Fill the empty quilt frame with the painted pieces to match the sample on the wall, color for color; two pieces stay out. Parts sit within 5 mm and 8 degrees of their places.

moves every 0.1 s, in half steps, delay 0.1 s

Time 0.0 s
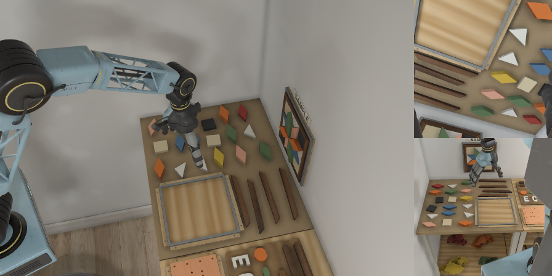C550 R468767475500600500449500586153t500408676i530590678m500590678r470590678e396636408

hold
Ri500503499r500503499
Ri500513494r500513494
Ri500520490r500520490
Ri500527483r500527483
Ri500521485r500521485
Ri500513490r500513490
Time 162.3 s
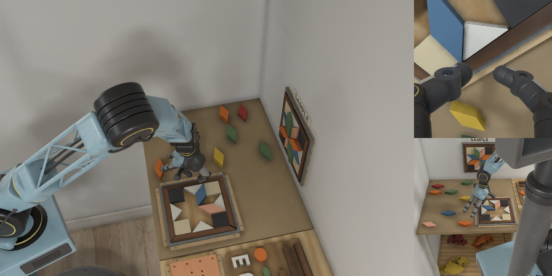C550 R471827488507599512412501547024t500475676i530622659m500522678r470625657e446666410

R467500600500486500500e511524555
R467500600502484501500e513528554
R467500600502484501500e507526558
R465500598500486500500e505526561
R465500598501486498500
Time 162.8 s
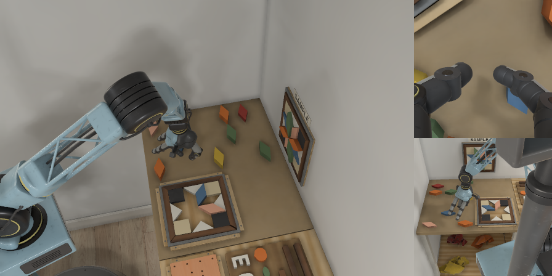C550 R462827514505599513406500535024t500475676i530622659m500522678r470625657e448672426

R467500592503486500500
R469500586502486501500
R476500569500488500500
R485500548501492498500
R491504523
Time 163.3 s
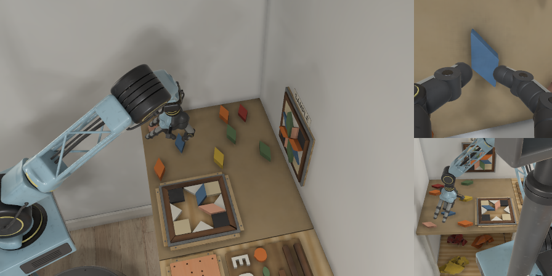C550 R454827536503599513403500524024t500475676i530622659m500522678r470625657e448680441

R497508508
R500508503500498500500
hold
hold
hold
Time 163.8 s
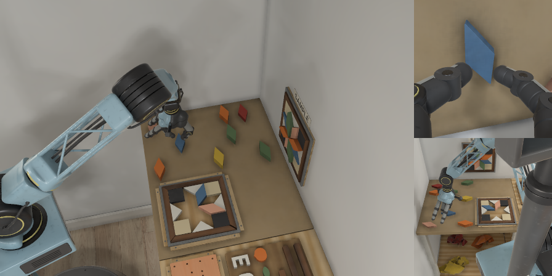C550 R453829538503599513402500522024t500475676i530622659m500522678r470625657e448681444

hold
R498508499
R498516499
R498524499
R498524499e508516506
R498520499
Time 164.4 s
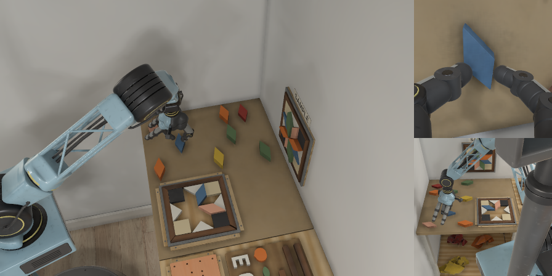C550 R453832538503599513402500522024t500475676i530622659m500522678r470625657e449683445

R500514500
R500506500
hold
hold
hold
Rt500502500i500502498m500498500
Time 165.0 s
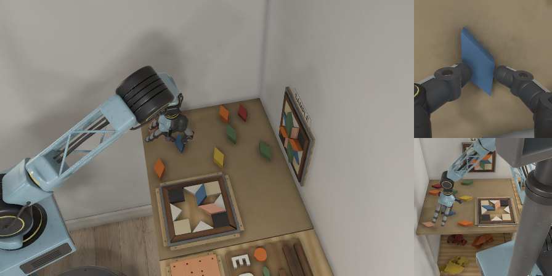C550 R453835538503599513402500522024t500475676i530622659m500522678r470625657e450685446

Rt500505500m500495500
Rt500505500m500495500
Rt500505500i500503497m500494500
Rt500501500m500494500
Rt500502499m500498499
Rt500504498i500502498m500495497r500496503
Ri500499500r500493506
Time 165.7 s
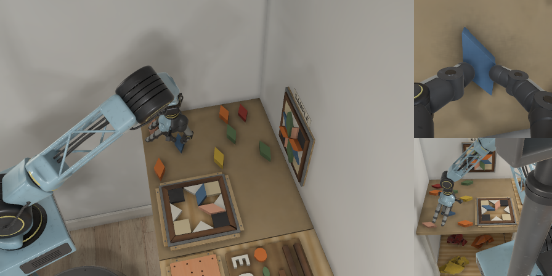C550 R453835538503599513402500522016t500478677i530621661m500517679r470625657e450685446

Ri500499501m500495498r500493506
Ri500499500r500494505
Ri500501499r500494505
hold
Ri500495503
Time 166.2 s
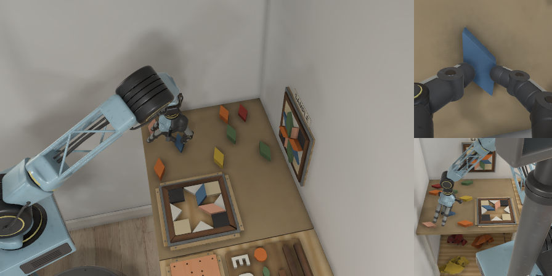C550 R453835538503599513402500522017t500479676i530617663m500518678r470616664e450685446

Ri500495503r500500499
R500488500i500495503r500501499
R498476499r500499500
R500462493500502500500
R505456484
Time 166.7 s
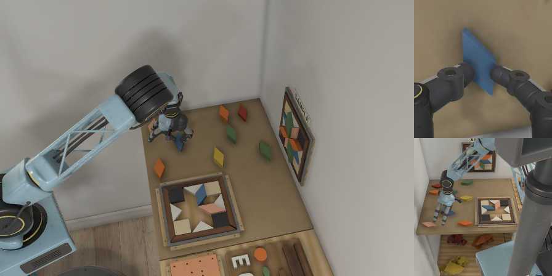C550 R453832538503599514402500522017t500479676i530612666m500518678r470614666e449683445

R510466463500504500500
R512484439502508501500
R516496417502510501500e500472443
R519498403500510500500e498470434
R519500393499510502500
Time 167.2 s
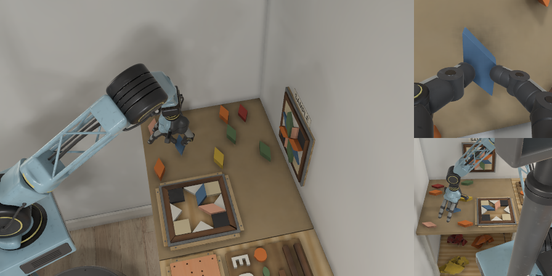C550 R456826526504599514404500527017t500479676i530612667m500518678r470612667e447675434

R519500393499510502500
R520500391499510502500
R520500391500510500500
R522500392500510500500
R521500394497512500500e490480433
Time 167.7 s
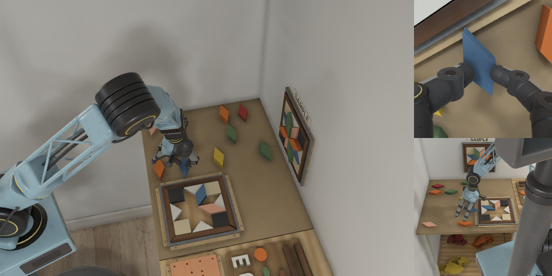C550 R461826497505599514407500536017t500479676i530612667m500518678r470612667e445666417

R521500394497512500500e489482430
R519500393499510502500e488482432
R519500393500510500500e485482432
R521500394500510500500e485486432
R518502397499510502500e484490434
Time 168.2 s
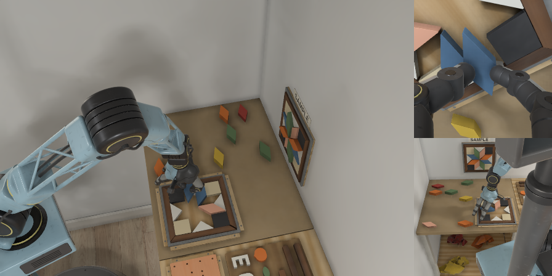C550 R467826469507599513411500545017t500479676i530612667m500518678r470612667e441661399

R519500407499510502500e484492441
R513500428500508500500e487494453
R509502450498506499500e492496470
R505508474e500502490
R502514491e505506504
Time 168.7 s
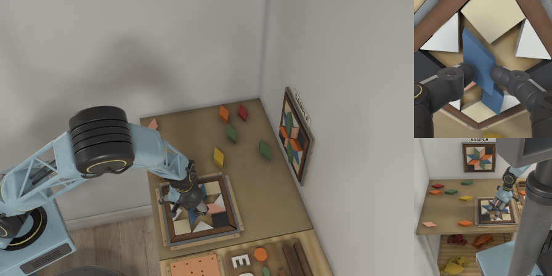C550 R471826447507599512415500552017t500479676i530612667m500518678r470612667e438659385

Re504504508
R502502501
hold
hold
hold
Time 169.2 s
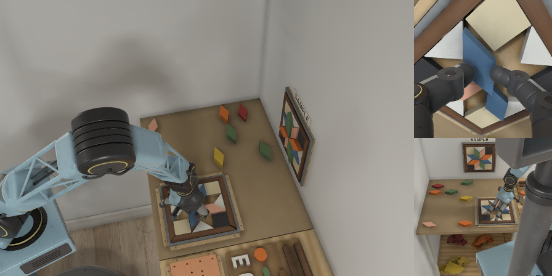C550 R471828446507599512415500552017t500479676i530612667m500518678r470612667e438660385

R501502498500502500500
R502504497
R501504498
R500502500
R500504500
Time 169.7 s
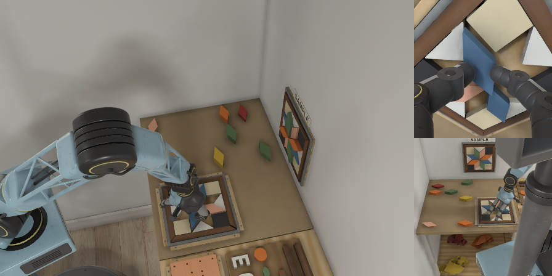C550 R472828446507599512415500553017t500479676i530612667m500518678r470612667e439660385

R500508500
R500510500
R500510500
R500508500
R500508500
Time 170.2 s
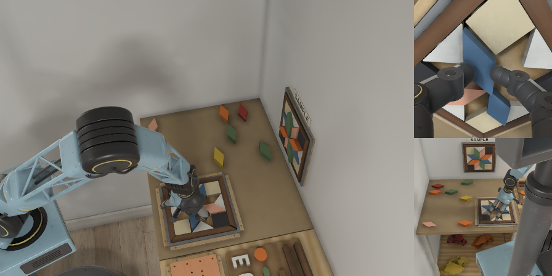C550 R472831446507599512415500553017t500479676i530612667m500518678r470612667e440661387

R498508499500502500500
R500510497
R500508497500504500500
R500508497
R498504496500502500500
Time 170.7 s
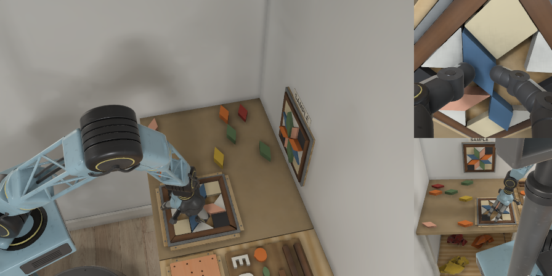C550 R472833445508599512416500555017t500479676i530612667m500518678r470612667e441662389

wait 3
Rt500504499
Rt500502499i500503498m500497499r500503498
Rt500499500i500508494m500501500r500509494
Rt500497500i500510492m500504500r500511492
Ri500509493m500505500r500509493
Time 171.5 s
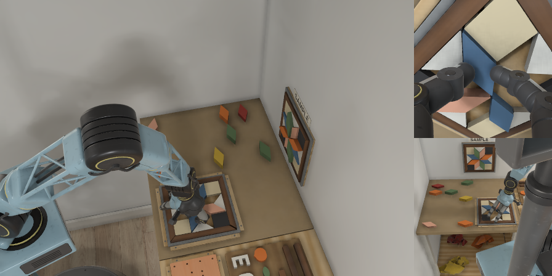C550 R472833445508599512417500555017t500478676i530617663m500518678r470619662e441662389

Rt500496500
Ri500503498m500501500
Ri500502499
hold
hold
Rt500501500
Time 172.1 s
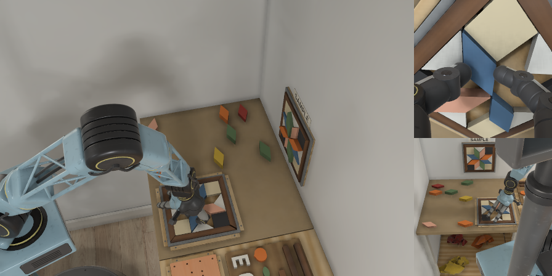C550 R472833445508599512417500555025t500475676i530625657m500522678r470623658e441662389

hold
R500498500
R500490500
R499478502
R496472509500498500500
R492472521500494500500
R484482543500488500500
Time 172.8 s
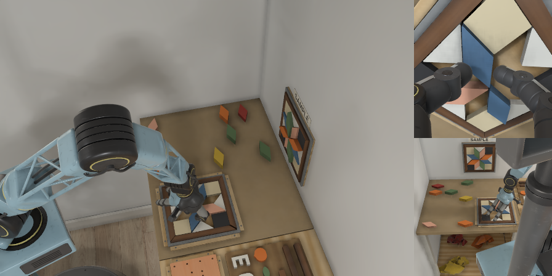C550 R471829446508599512416500554024t500475676i530625657m500522678r470623658e439660387

R474494563500484500500
R468500581500482500500
R464500593500480500500
R462500596500478500500
R460500595500478500500e515514553
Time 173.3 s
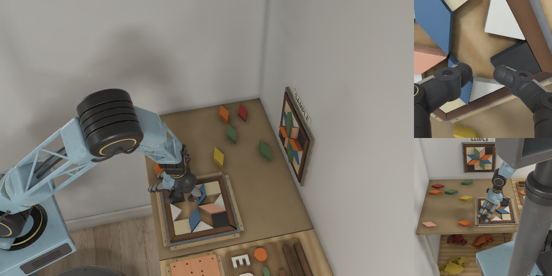C550 R463827465506599513409500540024t500475676i530625657m500522678r470623658e440659398

R460500595502478501500
R461500598502478501500
R462500596500478500500
R461498598500478500500
R460500595500480500500
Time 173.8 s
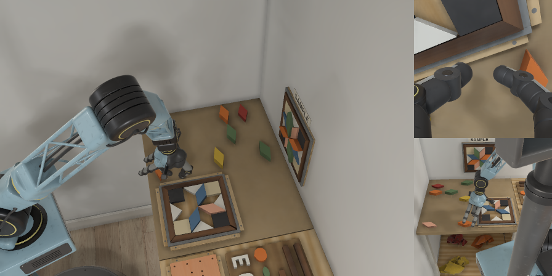C550 R453827491503599513402500521024t500475676i530625657m500522678r470623658e444664413

R462500596503480500500e511526555
R461500598503478500500e513530554
R460498595500478500500e511532555
R462498596500478500500
R461500598500478500500
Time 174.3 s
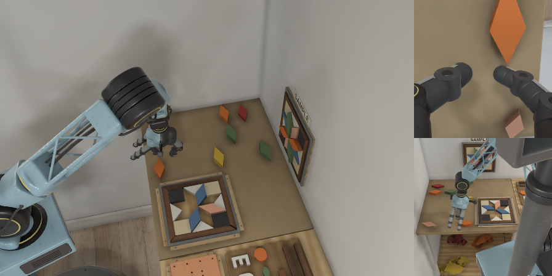C550 R442827517500599513400500502024t500475676i530625657m500522678r470623658e447671428

R460500595502478501500
R460500595503480500500
R462500596501480498500e501540563
R461500598500478500500
R463500592502478501500
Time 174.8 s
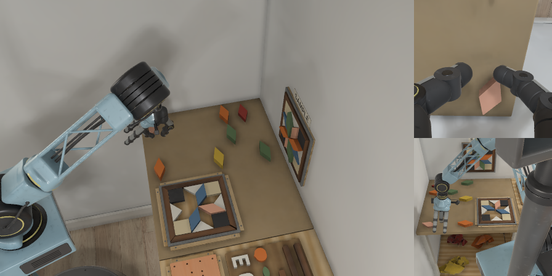C550 R431827542497599513402500482024t500475676i530625657m500522678r470623658e448681445

R466500584503480500500
R472498566501484498500
R480500547501490498500
R491506523500494500500
R497510508
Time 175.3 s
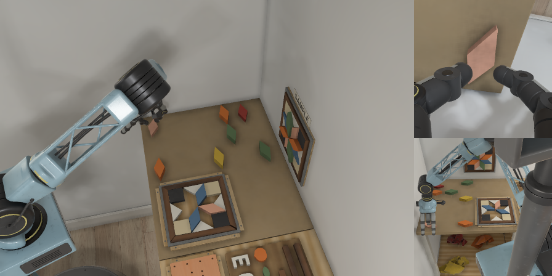C550 R424827560495599513405500467024t500475676i530625657m500522678r470623658e446690459

hold
R500502500
hold
hold
R498508499
R496518499
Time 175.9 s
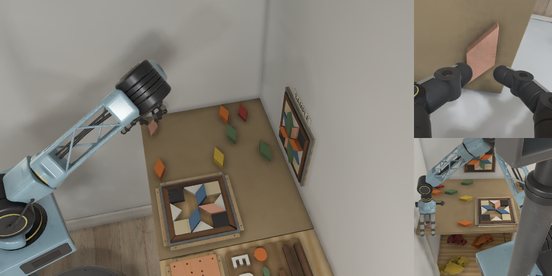C550 R424829561495599513406500467024t500475676i530625657m500522678r470623658e446692460

R494524501
R497524500e505518506
R500518500
R500514500
hold
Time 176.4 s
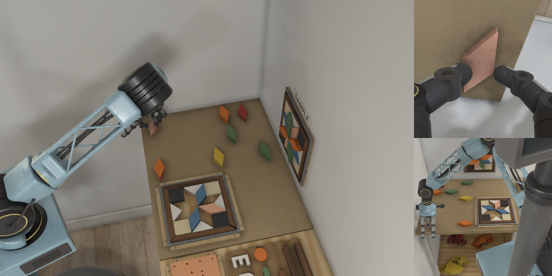C550 R423834561495599513406500467024t500475676i530625657m500522678r470623658e447695462

hold
hold
Rt500501500m500498500
Rt500505500m500495500
Rm500495500
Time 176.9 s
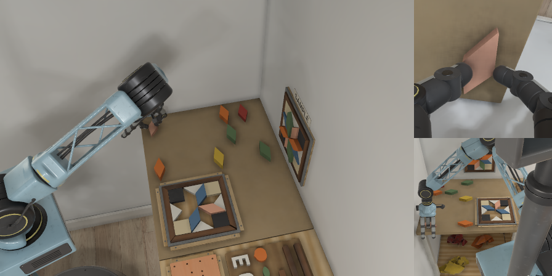C550 R423835561495599513406500467023t500476676i530625657m500521678r470623658e447695462

Rt500505500m500495500
Rt500499500m500495500
Rt500499500m500498500
Rt500504499i500498501m500495498r500500499
Ri500496504r500497502
Ri500493506r500497503
Ri500492506r500499501
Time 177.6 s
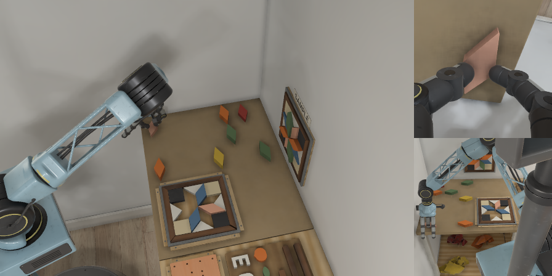C550 R423835561495599513406500467017t500478676i530623658m500517678r470619662e447695462

hold
Ri500495503r500500499
Ri500497503
R500500500
R500490500
